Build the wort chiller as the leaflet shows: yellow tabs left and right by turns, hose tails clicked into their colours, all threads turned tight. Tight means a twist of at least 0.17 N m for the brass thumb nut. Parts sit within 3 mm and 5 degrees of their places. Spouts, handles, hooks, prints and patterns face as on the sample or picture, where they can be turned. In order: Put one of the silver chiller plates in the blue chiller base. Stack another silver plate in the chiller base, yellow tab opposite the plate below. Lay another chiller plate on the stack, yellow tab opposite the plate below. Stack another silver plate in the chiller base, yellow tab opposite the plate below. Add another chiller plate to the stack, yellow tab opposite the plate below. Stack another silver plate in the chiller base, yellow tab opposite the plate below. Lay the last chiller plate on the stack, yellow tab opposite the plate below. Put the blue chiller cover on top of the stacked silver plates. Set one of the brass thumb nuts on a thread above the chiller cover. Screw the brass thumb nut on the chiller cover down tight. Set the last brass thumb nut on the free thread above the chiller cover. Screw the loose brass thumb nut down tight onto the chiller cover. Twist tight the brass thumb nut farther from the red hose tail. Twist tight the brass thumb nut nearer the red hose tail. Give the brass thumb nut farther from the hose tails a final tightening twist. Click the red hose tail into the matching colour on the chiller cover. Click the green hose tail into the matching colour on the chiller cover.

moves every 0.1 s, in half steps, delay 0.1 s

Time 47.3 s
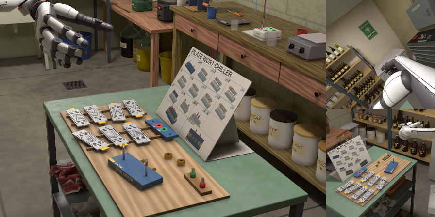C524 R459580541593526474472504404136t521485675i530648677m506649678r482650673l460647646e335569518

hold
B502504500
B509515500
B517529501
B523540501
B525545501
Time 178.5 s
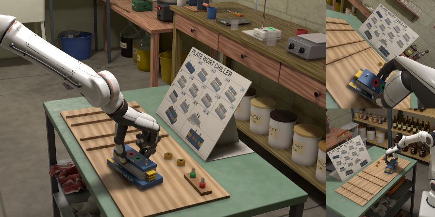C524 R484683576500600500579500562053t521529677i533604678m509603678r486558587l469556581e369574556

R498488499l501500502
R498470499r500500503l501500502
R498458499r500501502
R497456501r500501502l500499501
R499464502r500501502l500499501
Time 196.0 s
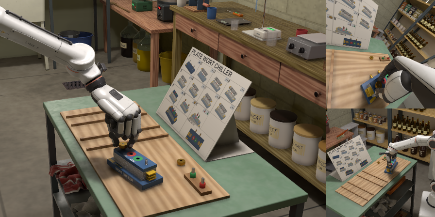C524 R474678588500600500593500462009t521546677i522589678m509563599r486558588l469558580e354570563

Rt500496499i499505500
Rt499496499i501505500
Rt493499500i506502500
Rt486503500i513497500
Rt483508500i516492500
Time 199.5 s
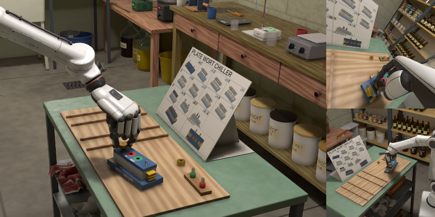C524 R474678588500600500593500462004t511549677i531587678m509563599r486558588l469558580e354570563

Rt512513496i494489496
Rt511514496
Ri498487496
Rt502498499i498502500
Rt501496499i499505500
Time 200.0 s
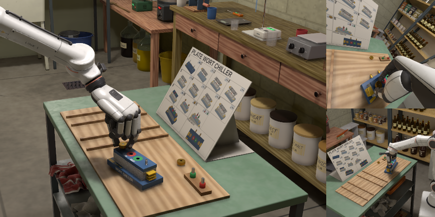C524 R474678588500600500593500462009t521546677i522590678m509563599r486558588l469558580e354570563

Rt499496499i502504500
Rt492499500i508501500
Rt485504500i514496500
Rt483508500i515492500
Rt489510500i510491500
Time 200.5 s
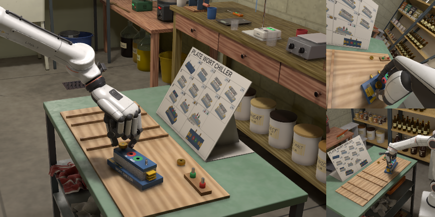C524 R474678588500600500593500462009t506546676i536590678m509563599r486558588l469558580e354570563

Rt498510500i502491499
Rt507512499i496489497
Rt511513498i494487496
Rt512508499i495492497
Rt512507499
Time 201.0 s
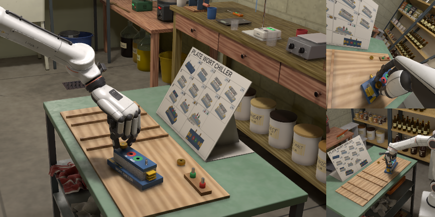C524 R474678588500600500593500462000t504555676i538582677m509563599r486558588l469558580e354570563

Rt512507498i494493497
Rt513509498i494492497
Rt513509497i492492496
Rt514511496i493491496
Rt513512496i493489496
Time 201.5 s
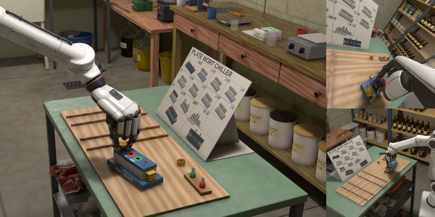C524 R474678588500600500593500462005t512549677i530587678m509563599r486558588l469558580e354570563

Rt512513495i495488496
Ri497487496
Rt504500500i498501500
Rt501497500i499504500
Rt499496500i500504500
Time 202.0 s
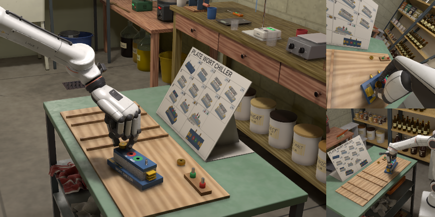C524 R474678588500600500593500462011t521545677i522591678m509563599r486558588l469558580e354570563

Rt495498500i505502500
R498500499t488502500i512499500
Rt483507500i516494500
Rt485509500i514492500
Rt494510499i505491499
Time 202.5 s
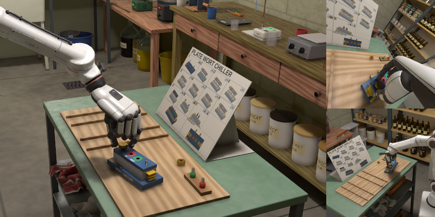C524 R474678588500600500593500462006t503548677i539588678m509563599r486558588l469558580e354570563

Rt504512499i497489498
Rt510513498i493487497
Rt513508500i495491498
Rt512507499i496492497
Rt512507499i495492497
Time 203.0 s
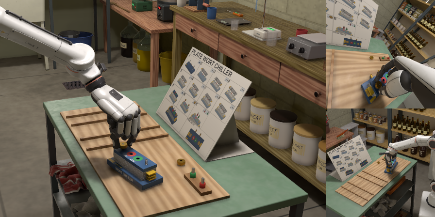C524 R474678588500600500593500462000t506553677i537583678m509563599r486558588l469558580e354570563

Rt512508497i494492496
Rt513509497i493491496
Rt514510497i493491496
Rt514511496i493489496
Rt513513496i494488496
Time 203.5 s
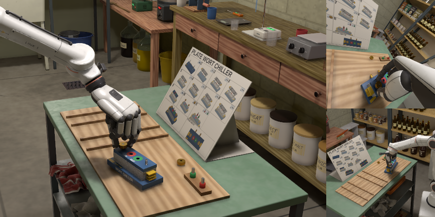C524 R474678588500600500593500462006t514548677i529588678m509563599r486558588l469558580e354570563

Rt510514495i496487496
Rt503500499i497500499
Rt501498499i499503499
Rt500496500i500505500
Rt497497500i502503500
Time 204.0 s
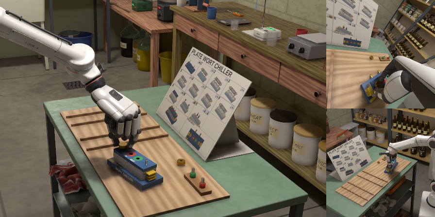C524 R474678588500600500593500462011t521545676i522592678m509563599r486558588l469558580e354570563

Rt491500500i509500500
Rt484505500i514495500
Rt484509500i516492500
Rt490509500i509491500
Rt501510499i501490499
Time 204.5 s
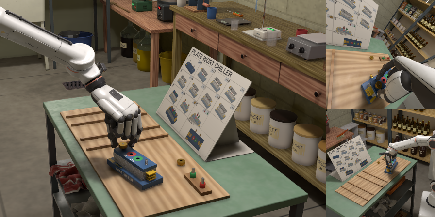C524 R474678588500600500593500462005t503549677i539588678m509563599r486558588l469558580e354570563

Rt508512498i494488497
Rt511513498i493488496
Rt512508499i495492497
Rt512508499i495492497
Rt513508498i495492497
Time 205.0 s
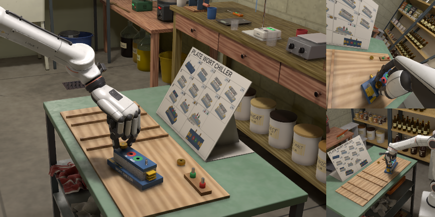C524 R474678588500600500593500462000t506552677i536584678m509563599r486558588l469558580e354570563

Rt513509497i494492496
Rt513510497i493491496
Rt513511496i493490496
Rt512512496i493489496
Rt511513495i495488496
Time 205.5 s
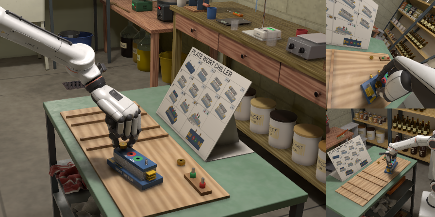C524 R474678588500600500593500462007t516548677i528589678m509563599r486558588l469558580e354570563

Ri497487496
Rt502499500i498502500
Rt500496500i499505500
Rt499496500i501504500
Rt493498500i506502500
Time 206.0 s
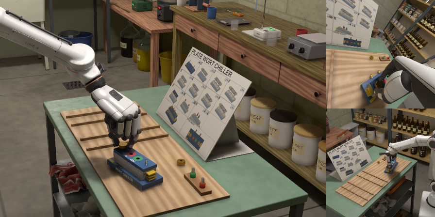C524 R474678588500600500593500462013t521543677i522593678m509563599r486558588l469558580e354570563

Rt487503500i513497500
Rt483508500i516493500
Rt487510500i512491500
Rt496510499i504491499
Rt506512499i497489498
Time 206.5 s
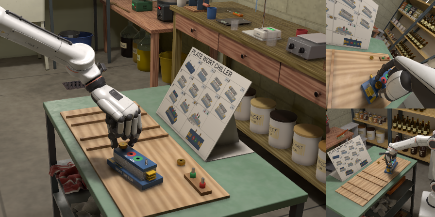C524 R474678588500600500593500462000t502552677i540585678m509563599r486558588l469558580e354570563

Rt511513498i494487496
Rt512508500i495491498
Rt512507499i495492497
Rt512507498i494492497
R500500500t512508497i493492496
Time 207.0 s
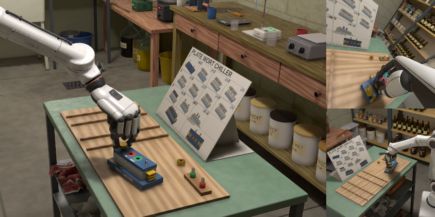C524 R474678588500600500593500462000t507552677i536584678m509563599r486558588l469558580e354570563

Rt513509497i493492496
Rt514510497i493491496
Rt514512496i494490496
Rt512513495i494488496
Rt511514495
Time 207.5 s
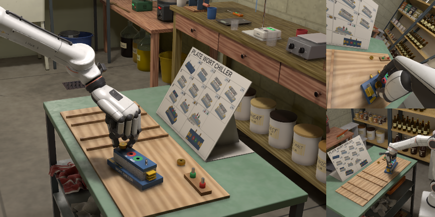C524 R474678588500600500593500462008t517547677i525589678m509563599r486558588l469558580e354570563

Rt504500500i497501500
Rt502497500i499504500
Rt501497500i500505500
Rt497498499i504503499
Rt489501500i510499500
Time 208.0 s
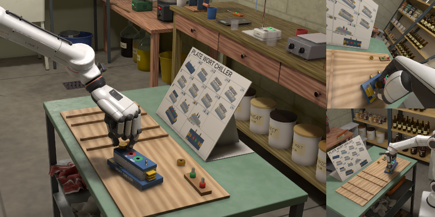C524 R474678588500600500593500462014t521543677i522594678m509563599r486558588l469558580e354570563

Rt483506500i515494500
Rt484509500i514491500
Rt492510499i507491499
Rt502511499i499490498
Rt509513498i494488497
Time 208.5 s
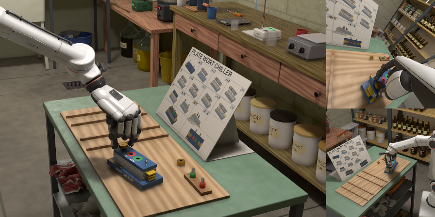C524 R474678588500600500593500462000t503553676i539583677m509563599r486558588l469558580e354570564

Rt511512498i494488497
Rt512508499i496492498
Rt512507499i495492497
Rt513508499i494493497
Rt513509497i493492496
